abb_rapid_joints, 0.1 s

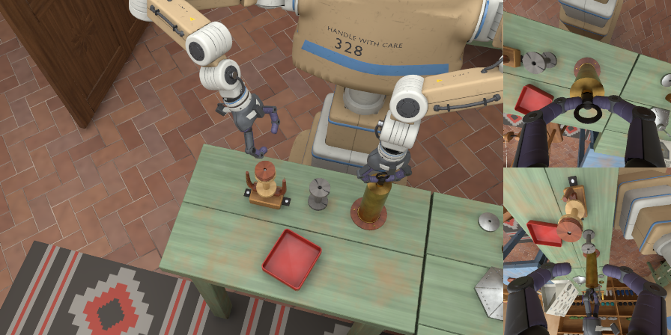R joints 119 56 -107 125 -56 20 -3, 347 -199 251, 8 47 -88, -99 17 0, 43, tips 0 -30 130, 0 29 131. L joints 119 2 -112 98 -66 25 114, 363 77 204, 0 0 -100, -31 95 0, 12, tips 0 15 130, 0 -14 130. Torso joints 527. Base. Camera 936 -16 1292, -43 -18 -88, -27 96 -6
T_ROB_R: MoveAbsJ [119.2,55.7,-107.1,125.3,-56.5,20.3,-3.0], vmax, fine, tool0;
T_ROB_R: g_MoveTo 43.0;
T_ROB_R: Set_thumb [0.0,-30.2,130.3];
T_ROB_R: Set_index [0.0,29.5,130.9];
T_ROB_L: MoveAbsJ [118.8,2.2,-112.3,97.7,-65.6,25.0,113.6], vmax, fine, tool0;
T_ROB_L: g_MoveTo 12.3;
T_ROB_L: Set_thumb [0.0,15.3,129.6];
T_ROB_L: Set_index [0.0,-13.6,129.9];
Set_torso [527.4];
Set_base [0.0,0.0,0.0];

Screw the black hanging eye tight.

T_ROB_R: MoveAbsJ [119.3,55.7,-107.1,125.2,-56.6,20.4,-3.0], vmax, fine, tool0;
T_ROB_R: g_MoveTo 42.8;
T_ROB_R: Set_thumb [0.0,-30.1,130.3];
T_ROB_R: Set_index [0.0,29.5,130.8];
T_ROB_L: MoveAbsJ [121.6,1.5,-115.9,98.8,-60.6,26.4,84.5], vmax, fine, tool0;
T_ROB_L: g_MoveTo 0.0;
T_ROB_L: Set_thumb [0.0,1.3,119.6];
T_ROB_L: Set_index [0.0,8.4,114.9];
